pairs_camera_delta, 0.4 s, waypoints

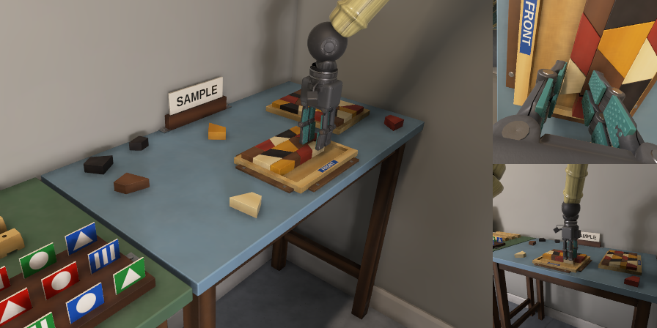R 168 -65 1131, -4 87 48, -75 -34 56, 34. Camera 530, 4 -87 -48

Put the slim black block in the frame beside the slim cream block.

position x=-12 y=-30 z=-17 rotation rx=-0.2 ry=+4.2 rz=+2.4 grip=+5
